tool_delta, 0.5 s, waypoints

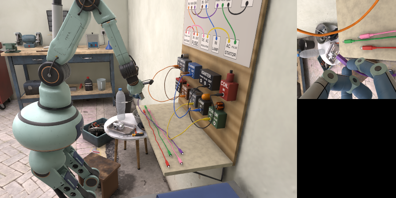R -44 444 1150, 20 78 60, -39 62 -68, 15, tips 0 28 102, 6 6 144, -8 5 144. Base. Camera 547, 0 37 93, 100 -1 0

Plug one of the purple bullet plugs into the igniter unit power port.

R543461357507520535485i494500497m506500497 B500500500
